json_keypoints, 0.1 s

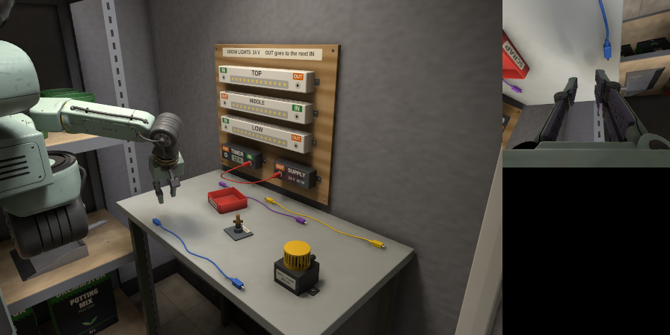R 588 190 894, 19 44 -88, -94 33 -4, 28. Base. Camera 80 -639 1323, 68 64 -35, 68 -73 -2
{"arm": {"points": [565.8, 137.3, 999.8, 610.7, 182.2, 895.2, 565.4, 197.9, 893.5]}, "base": [0.0, 0.0, 0.000]}

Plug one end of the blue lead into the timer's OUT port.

{"arm": {"points": [548.2, 127.8, 988.0, 580.7, 184.4, 884.4, 533.3, 191.2, 884.3]}, "base": [0.1, 0.0, 0.000]}
